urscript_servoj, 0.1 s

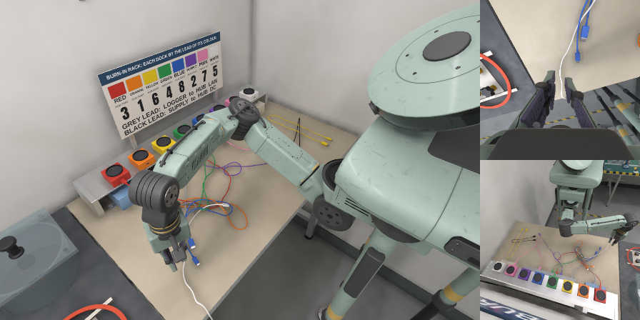R joints -1 113 -75 105 117 -97 129, 458 382 964, 0 0 -100, -33 -95 0, 17. Torso joints 581. Base. Camera 123 525 1582, 49 -56 -67, -76 -66 -1
servoj([-0.0105, 1.9799, -1.3147, 1.8350, 2.0353, -1.6908, 2.2595])
rq_move(219)
set_torso([0.581])
set_base([0.000, 0.000, 0.0000])

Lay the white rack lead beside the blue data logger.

servoj([0.0627, 1.9589, -1.3438, 1.8785, 2.0098, -1.6542, 2.3595])
